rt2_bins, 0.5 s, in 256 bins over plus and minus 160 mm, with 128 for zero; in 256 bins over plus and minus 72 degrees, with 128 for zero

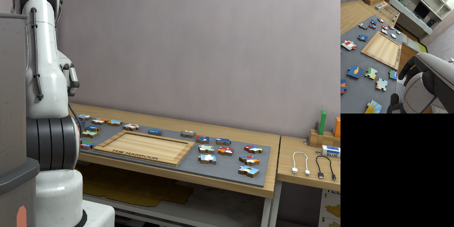R 512 269 151, 0 -1 -100, -19 -98 1, 28, tips 23 32 155, 23 101 156, 9 62 106, -14 57 94, -30 55 85. Base. Camera -592 -445 434, 93 27 -24, 29 -95 8

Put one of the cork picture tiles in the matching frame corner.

0 129 128 88 128 128 128 203 128 128 128 128 128 128 128 128 128 128 128 128 128 128 128 128 128 128
